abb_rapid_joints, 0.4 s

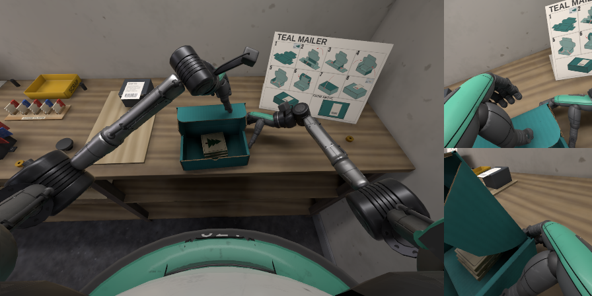R joints 30 22 -26 63 89 -65 -19, 502 -83 907, -38 66 -64, 87 50 0, 96, tips 15 -12 123, 21 106 124, 4 106 125, -13 107 122, -28 104 102. L joints 45 22 -52 113 21 -84 70, 486 -28 1089, 10 -34 -94, -99 -7 -7, 51, tips 15 -14 125, 21 -80 126, 4 -81 125, -12 -81 121, -27 -83 109. Torso joints 390. Base. Head -1 55. Camera 79 -2 1437, 56 -1 -83, -2 -100 0
T_ROB_R: MoveAbsJ [29.6,21.9,-25.7,62.6,89.3,-64.7,-19.3], vmax, fine, tool0;
T_ROB_R: g_MoveTo 96.0;
T_ROB_R: Set_thumb [15.3,-12.3,122.9];
T_ROB_R: Set_index [20.7,106.1,124.1];
T_ROB_R: Set_middle [3.8,106.2,125.4];
T_ROB_R: Set_ring [-12.5,106.8,121.9];
T_ROB_R: Set_little [-28.0,104.0,102.4];
T_ROB_L: MoveAbsJ [44.6,22.3,-51.6,112.7,21.0,-83.9,70.4], vmax, fine, tool0;
T_ROB_L: g_MoveTo 51.3;
T_ROB_L: Set_thumb [15.1,-14.3,124.7];
T_ROB_L: Set_index [21.1,-80.2,125.6];
T_ROB_L: Set_middle [3.5,-81.0,124.8];
T_ROB_L: Set_ring [-12.3,-80.9,121.4];
T_ROB_L: Set_little [-27.1,-82.6,109.1];
Set_torso [389.6];
Set_base [0.0,0.0,0.0];
Set_head [-1.1,54.7];

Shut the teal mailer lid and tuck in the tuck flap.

T_ROB_R: MoveAbsJ [29.6,21.8,-25.7,62.4,89.3,-64.7,-19.4], vmax, fine, tool0;
T_ROB_R: Set_thumb [15.3,-12.1,123.1];
T_ROB_R: Set_index [20.9,105.9,124.4];
T_ROB_R: Set_middle [3.9,106.6,125.4];
T_ROB_R: Set_ring [-12.5,106.7,122.0];
T_ROB_R: Set_little [-28.1,104.6,102.4];
T_ROB_L: MoveAbsJ [39.9,23.4,-54.3,115.4,21.8,-86.0,73.7], vmax, fine, tool0;
T_ROB_L: g_MoveTo 52.9;
T_ROB_L: Set_thumb [15.0,-12.5,124.7];
T_ROB_L: Set_index [21.1,-80.3,125.6];
T_ROB_L: Set_ring [-12.3,-80.1,121.4];
T_ROB_L: Set_little [-27.1,-82.7,109.1];
Set_base [0.0,-0.2,0.0];
